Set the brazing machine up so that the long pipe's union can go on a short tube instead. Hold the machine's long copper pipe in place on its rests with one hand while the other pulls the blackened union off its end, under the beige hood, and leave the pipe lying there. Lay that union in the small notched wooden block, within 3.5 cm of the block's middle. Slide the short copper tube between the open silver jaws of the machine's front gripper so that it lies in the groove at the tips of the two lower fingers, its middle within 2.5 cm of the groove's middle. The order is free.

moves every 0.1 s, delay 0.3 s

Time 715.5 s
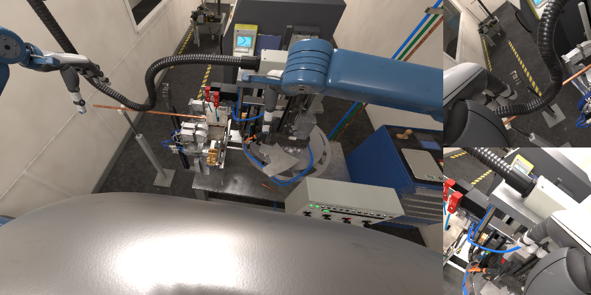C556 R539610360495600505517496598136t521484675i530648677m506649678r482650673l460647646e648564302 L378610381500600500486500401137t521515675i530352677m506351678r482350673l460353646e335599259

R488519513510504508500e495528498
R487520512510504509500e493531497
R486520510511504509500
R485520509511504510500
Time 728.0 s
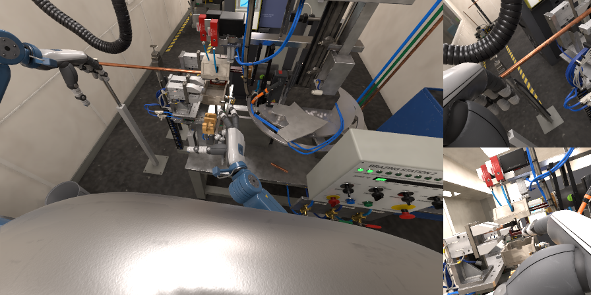C556 R487641362431540560544457579136t586472660i533672666m506711650r484566660l466571652e595664229 L372612395506599514481514403112t522500677i530367678m506367678r482366673l460361650e338604262

R492498533m500502499r502490491l505490494e486498532 L479504546520500496500t500489500i500510500m500511500r500511500l500507503
R493499531501501501500m500503497r501491491l505491493e486497529 L481502547520498497500t500489500i500510500m500510500r500511500l500508503
R495501528m500503497r501491490l505491493e487497525 L483501548519497497500t500490500i500511500m500510500r500510500l500508501
R496500526r501492490l506492492 L485501548519496498500t500491500i500511500m500510500r500510500l500509500
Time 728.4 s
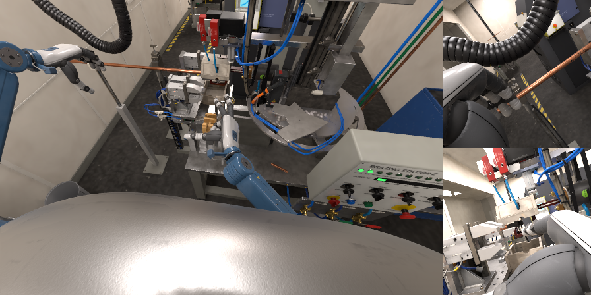C556 R483641377431540560544457579136t586472659i533672666m506715648r486552649l470557645e589664242 L363614416513592537480539410085t522487677i530381678m506381678r482380673l461369654e346614266

R497501522r501492490l505492492 L488502546518494499500t500492500i500505500m500505500r500505500l500508500
R497501517r501493490l505495494 L491503543516494500500t500498500i500504500m500504500r500504500l500509500
R498500511r501493489l504497495 L494503535513495500500t500498500l500510500
R500499507r501494489l504499496 L497503526510496500500i500503500m500501500r500502500l500508500
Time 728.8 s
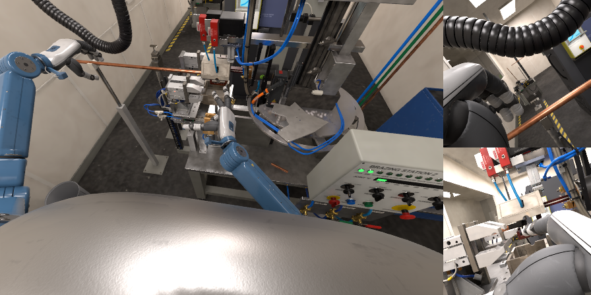C556 R480642389431539561545457579136t586472659i533672666m506718645r488541636l473546636e585662251 L356615437514580559486560421060t522474677i530393678m506393678r482392673l461381655e355622277

R501499502r500496491l504499496 L500503515506497501500t500489498i500507498m500503499
Rr500498493l504500496 L501502507503498501500t500499500i500500499m500501500l500501500
Rr500499494l504500496 Li500498500
Rr500499494l504500496 Lt500504501
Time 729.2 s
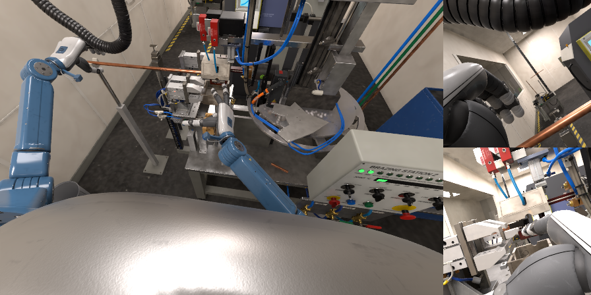C556 R479642393431539561545457578136t586472659i533672666m506718645r489534624l474541629e583662253 L353617450511572569489570429053t522470676i530398678m506395678r482395673l461392655e362625284

Rr500500495l504500496
Rr500500495l504500496 L501498499
Rr500500495l504500496
Rr499501495l504500496
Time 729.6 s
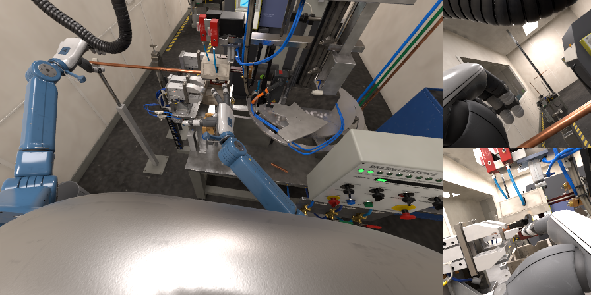C556 R479642393431539561545457578136t586472659i533672666m506718645r489533617l474539622e583662254 L353617451510571570490570430055t521471677i530396678m506396678r482395673l461392655e363626285

Rr499501496l504500496 L502497498
Rr499501496l504500496 L502496497
Rr499501496l504500496 L502496497
Rr499501496l504500496
Rr499502496l504501496
Rr499502497l504501496 L501498499
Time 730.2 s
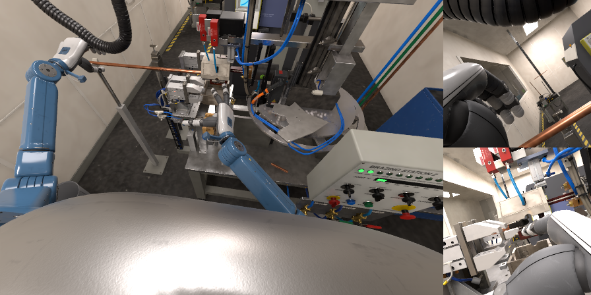C556 R479642393431539561545457578136t586472659i533672666m506718645r489534609l474538616e583662253 L353617451510571570490571430055t521471677i530396678m506396678r482395673l461392655e363626285

R501499500r499502497l504501496 Lt500497500i500501500m500502500r500502500l500502500
R500499502r499502496l504500495 L503501501t500494500i500505500m500505500r500505500l500505500
R499499504l504500495 L506504503i500508500r500505500
R498499508501499502500r499502497l503500495 L509509505t500495500i500504500m500505500r500505500l500505500
R497499512r499502497l503501496 L511511507t500496500i500504500m500505500r500505500l500505500
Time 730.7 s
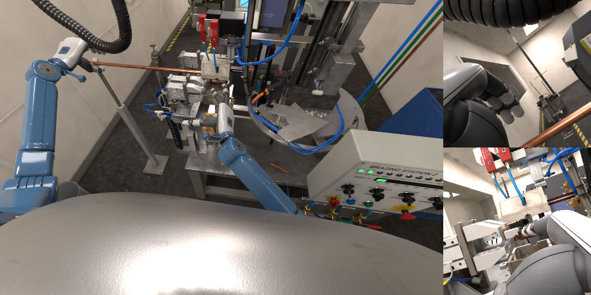C556 R479642393431539561545457578136t586472659i533672666m506718645r488537603l474538611e583662254 L353617451510571570490571430052t522470677i530397678m506397678r482396673l461393655e363626285

R496498514502499503500r499502497l503501496e490498511 L512512508t500496500i500503500r500504500l500505500
R496498514502500503500r499502497l503501496e488498510 L511511507t500492498i500505499r500503500
R496499513502500503500r499503497l503501496 L509508505t499500500i500501500m500501500r500501500
R495498513502500503500r499503497l503501496 L507505503t500495499i500502500m500502500
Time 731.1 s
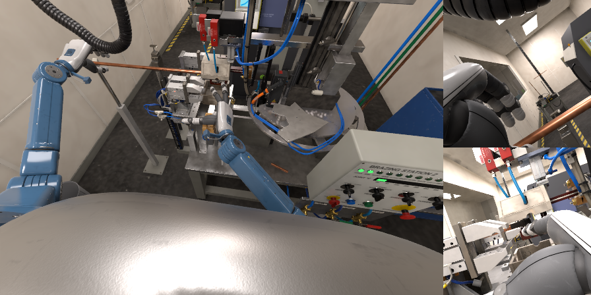C556 R478642398430537561545457578136t586472659i533672666m506718645r488540597l474538606e580661257 L357621454510571570490570430039t522463677i530404678m506404678r482403673l461400655e366627287

R497499513503500503500r499503497l503501496 Lt501487497i500506499m500504499
R498498512503500503500r499503497l503501496 Lt500499500i500501500m500501500
R498498510503500504500r499503497l503501496 Lt499507502i500497501m500499501
R498498510504500504500r499503497l502502496
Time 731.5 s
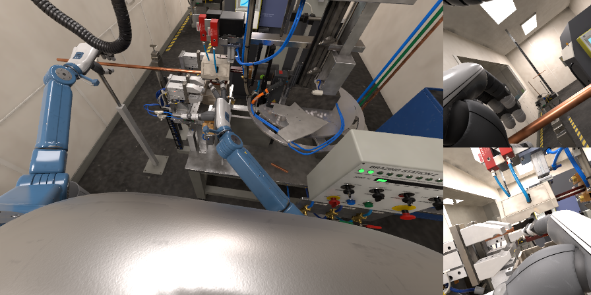C556 R475642404428532561546457577136t586472659i533672666m506718645r487543593l474539601e574661259 L360625457510571570490571430030t522458676i530407678m506406678r483405673l461402655e369628289

R499499509504501503500r499503497l502502496e475501499 L501498499m500499500
R499497508503501503500r499503497l502502496e479500501
R499496507503501504500r499503498l502502496e480499501
R499497505502500503500r499503498l502502496e481499500
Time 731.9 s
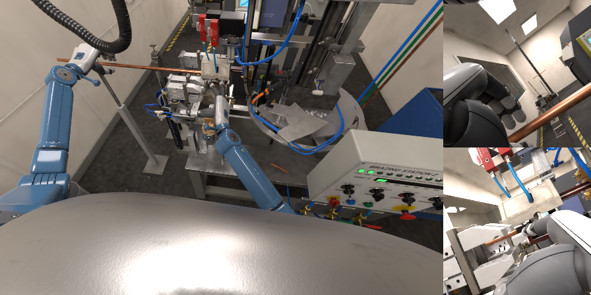C556 R474642409426526562547455576136t586472659i533672666m506718645r487547588l474541596e566662258 L360625457510571570490571430034t521461677i530406678m506406678r483405673l461402655e369628289

R500498503502500502500r500503498l502502496e485499501
R500498501r500503498l501502496e491499502
Rl501502496e494499502
Rl501502496
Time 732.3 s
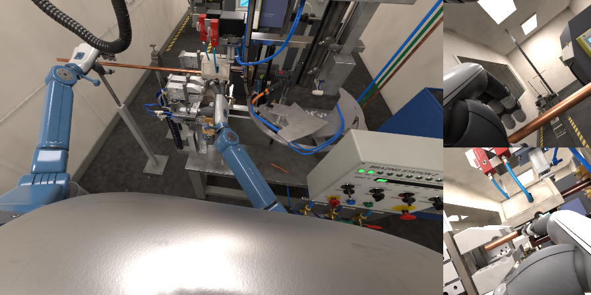C556 R473640412425521563549454574136t586472659i533672666m506718645r486551585l473543592e560662258 L360625457510571570490571430034t521461677i530406678m506406678r483405673l461402655e369628289

Rl501502496
Rl501502497
R501498499500500501500l501502497
Rl501502497 Lt501498500i500501500
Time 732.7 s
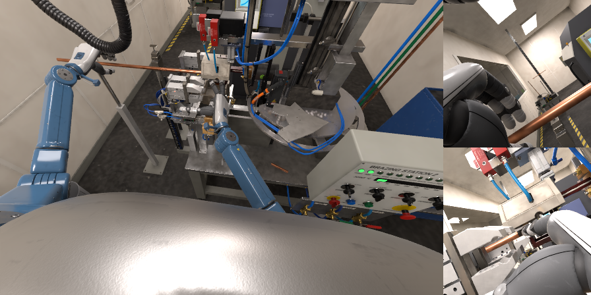C556 R473641413425520563550454574136t586472659i533672666m506718645r486554583l472546586e560662258 L360625457510571570490571430034t521461677i530406678m506406678r483405673l461402655e369628289

Rl500502497e499498504 Lt501495500i500505500m500504500r500504500l500504500
Rl500502497e502498506 Lt500494500i500506500m500505500r500505500l500505500
R501498500l500502497e502498506 Lt500494500i500506500m500505500r500505500l500505500
R501498501501500500500l500503497e501498506 Lt500495500i500506500m500505500r500505500l500506500
R501498501e500498506 Lt500495500i500506500m500505500r500505500l500506500
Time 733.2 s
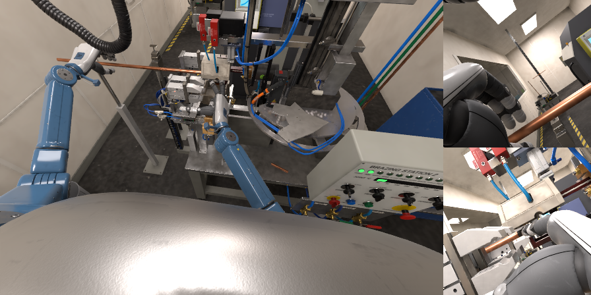C556 R473641413425519563550455574136t586472659i533672666m506718645r486554583l471548582e560662258 L360625457510571570490571430028t522458677i530409678m506408678r483407673l461404655e369628289

R501499500501500500500l500503498e500498506 Lt500495500i500506500m500505500r500505500l500506500
R501499500l500502498e501497506 Lt500495500i500501500m500505500r500505500l501506500
R501499501501500500500e501497507 Lt500499500m500505500r500505500l501506500
R501498501e501498507 Lt500491497i500507498m500502499r500506500l500505500
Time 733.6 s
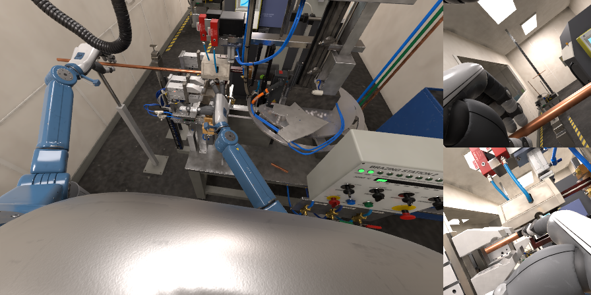C556 R473640414425519563550454573136t586472659i533672666m506718645r486554583l470552579e561661260 L360625457510571570490571430015t522451677i530416679m506415678r483414673l460412655e369628289

R501499501e502498507 Lt502479492i499515495m500505497r500505500
R501498501501500501500e503497507 Lt503467487i499520493m500508496r500504498
Re504497508 Lt504466486i499520492m500509495r500506498
Li499521492l500501500
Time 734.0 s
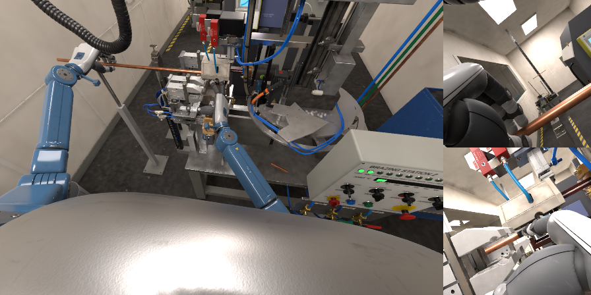C556 R473640414425518564550453573136t586472659i533672666m506718645r486554583l470553577e563660261 L360625457510571570490571430010t522449677i530418679m506417678r482420673l461420655e369628289

Lm501509496r501505498
R501498499 Lr501506498
R500498500 L500499498
R499498501e499497507 L498499499
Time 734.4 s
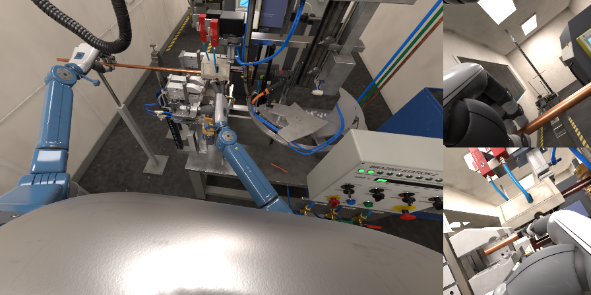C556 R473640415425517564551453572136t586472659i533672666m506718645r486554583l470553577e564660263 L360625457510571570489571430009t522448676i530418678m506418677r482420673l460421655e368628289

R499499501e502496510 L497499499
R498499502e504495511 L496499499
R497499502e504495512 L497499499
R498498502e502495511 L498499499
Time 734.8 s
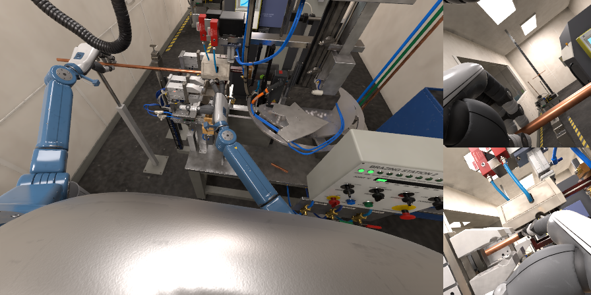C556 R472640416425517564551453572136t586472659i533672666m506718645r486554583l470553577e565659264 L359625457510571570489571430009t522448676i531418679m506417678r482420673l460421655e368628289

R499499501 L499499499
R499498500
hold
hold
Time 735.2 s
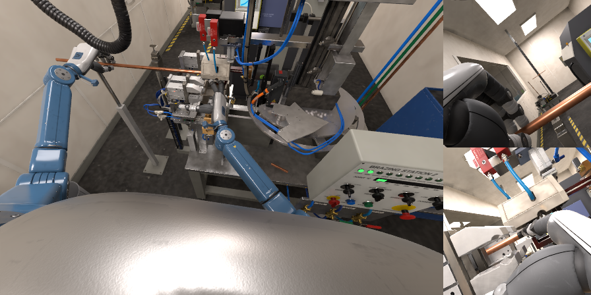C556 R471641417425517564551453572136t586472659i533672666m506718645r486554583l470553577e566658267 L358625457510571570489571430009t522448676i531418679m506418678r482421673l460421655e368628289

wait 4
R501499500
hold
R501498501
hold
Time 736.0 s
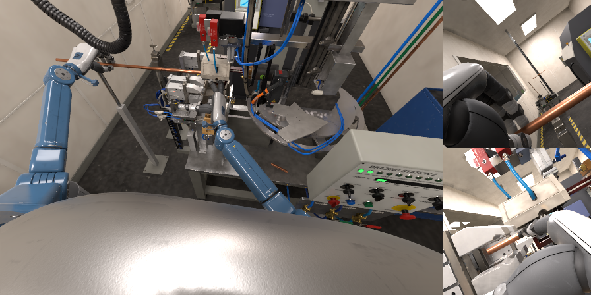C556 R471641417425517564551453572136t586472659i533672666m506718645r486554583l470553577e566658267 L358625457510571570489571430009t522448676i531418679m506418678r482421673l460421655e368628289

R501498500
R501499500 Lt502467486r501507497
R501499501
hold
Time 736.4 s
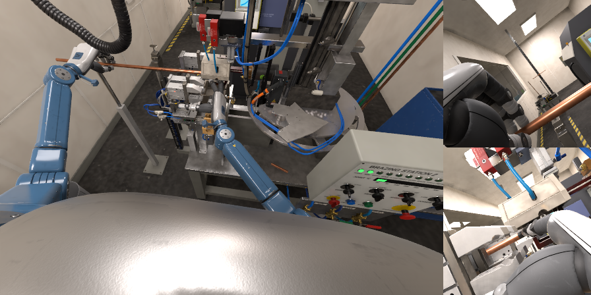C556 R471640418425517564551453572136t586472659i533672666m506718645r486554583l470553577e566658268 L358625457510571570489571430009t522448676i531418679m506418678r482421673l460421655e368628289

Ri500502499 L501498499500500500500
Ri500503498
Ri499503498
R501498498
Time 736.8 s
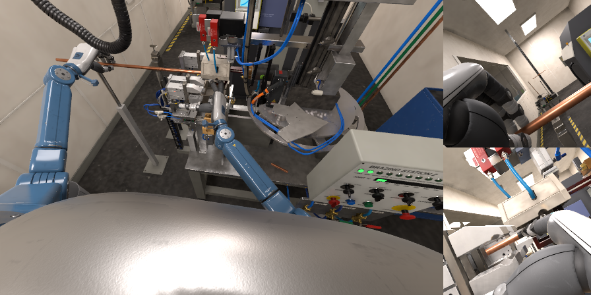C556 R471641418425517564551453572136t586472659i533672666m506718645r486554583l470553577e566658268 L358625457510571570489570430009t522448676i531418679m506418678r482421673l460421655e368628289

L501498498
hold
Ri501503498
R502498499
R503498500i502503498
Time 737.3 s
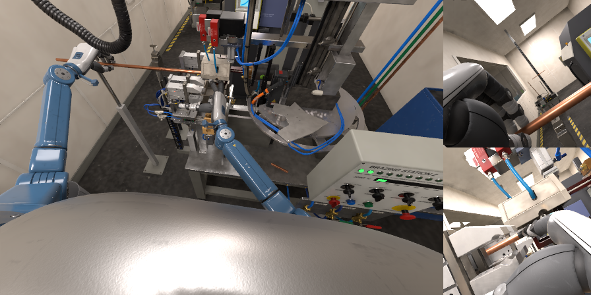C556 R471640418425517564551453572136t586472659i532672666m506718645r486554583l470553577e566658268 L358625457510571570489570430009t522448676i531418679m506418678r482421673l460421655e368628289

R504498500i501503498
R504498500
Ri499503498
hold
Ri498504498
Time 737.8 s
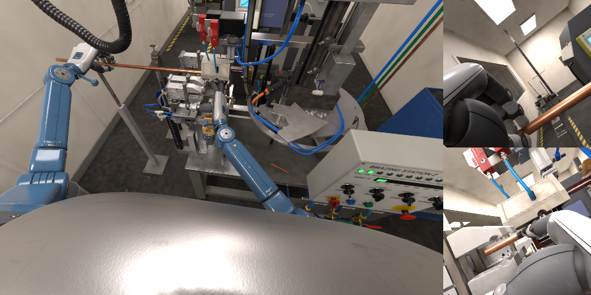C556 R472640418425517564551453572136t586472659i533670667m506718645r486554583l470553577e567658268 L358625457510571570489570430009t522448676i531418679m506418678r482421673l460421655e368628289

Ri498504498
Ri497503498m500496504
Ri498503498m500494507
Rm500494506
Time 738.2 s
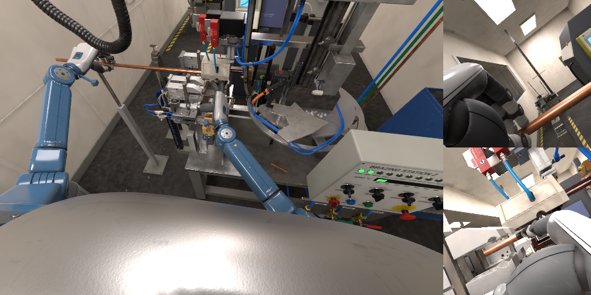C556 R472640418425517564551453572136t586472659i532670667m506718645r486554583l470553577e567658268 L358625457510571570489570430009t522448676i531418679m506418678r482421673l460421655e368628289

Ri500503498m500496504
Ri501503498m500496503
Ri502503498m500495505
Ri503503498m500493506
hold
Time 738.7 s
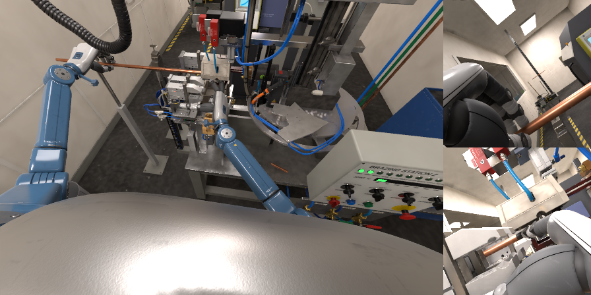C556 R472640418425517564551453572136t586472659i532667668m506712651r486554583l470553577e567658268 L358625457510571570489570430009t522448676i531418679m506418678r482421673l460421655e368628289

Ri500504498m500494506
Ri499504498m500496505
R499499498m500497504 L501498499
Ri498503498
Ri497503498m501499501
Rm501504495
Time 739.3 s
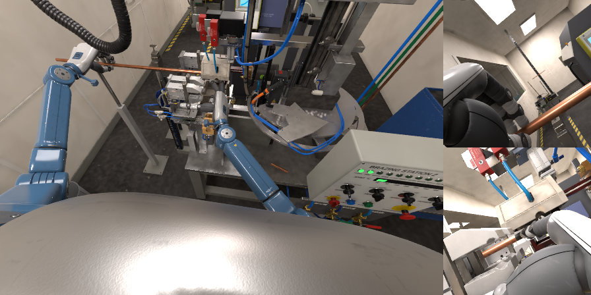C556 R472640418425517564551453572136t586472659i533668669m506711652r486554583l470553577e566658268 L358625457510571570489570430009t522448676i531418679m506418678r482421673l460421655e368627289

Rm501507493
Ri501503498m501506493
Ri502503498m500503496
Rm500501499
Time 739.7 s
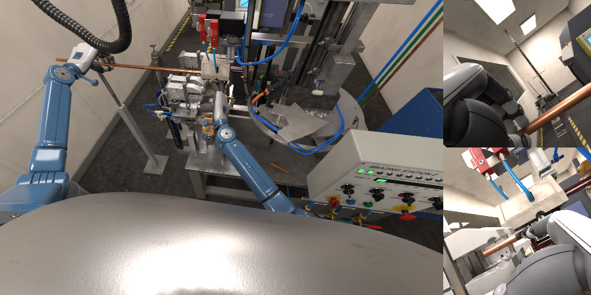C556 R472640418425517564551453572136t586472659i530667668m506714649r486554583l470553577e566658268 L358625457510571570489570430009t522448676i531418679m506418678r482421673l460421655e368627289

Ri501504498m500500501 L501498498
Ri501504498
Rm500502497
Ri501503498
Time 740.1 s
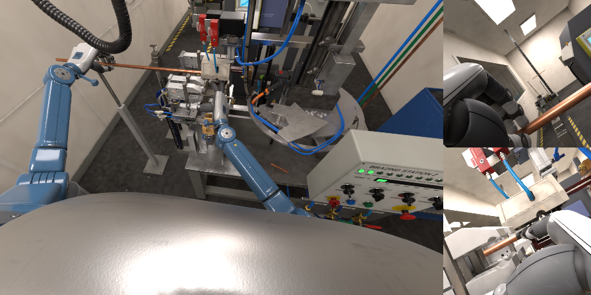C556 R472640418425517564551453572136t586472659i531666669m506719643r486554583l470553577e567658268 L358625457510571570489570430009t522448676i531418679m506418678r482421673l460421655e368627289

Ri501503498 Lt502468487i498521492r501507497
hold
Rm500503497
Ri500504498
